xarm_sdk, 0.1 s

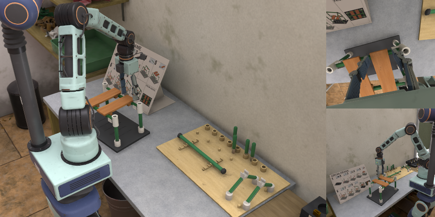R 399 270 1045, 1 0 -100, 16 -99 0, 71. Base. Camera -367 -1116 2012, 47 68 -56, 82 -57 -1
arm.set_servo_cartesian([399.3, 269.8, 1044.9, -179.9, -0.8, 9.4])
arm.set_gripper_position(436)
base.move(0.0, 0.0, 0.0)

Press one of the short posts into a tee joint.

arm.set_servo_cartesian([420.8, 240.2, 1059.9, -180.0, -1.3, 8.9])
base.move(-0.1, -0.1, 0.0)
